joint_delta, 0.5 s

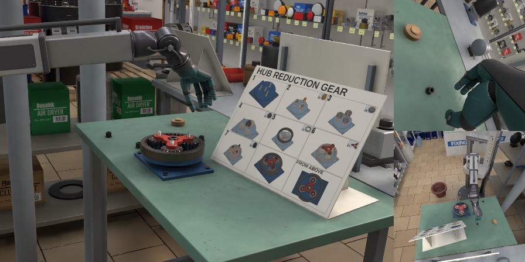R joints -27 96 200 16 -58 -51, 734 397 125, 27 -11 -96, 36 93 0, 39, tips 15 18 123, 21 73 123, 4 72 123, -12 73 120, -28 80 106. Torso joints 606. Base. Camera 982 -986 480, -17 94 -30, 98 19 5

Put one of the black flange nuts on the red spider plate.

R509444552602464523488t501511498i500493499m500496499r500498500l500493501 B500500500
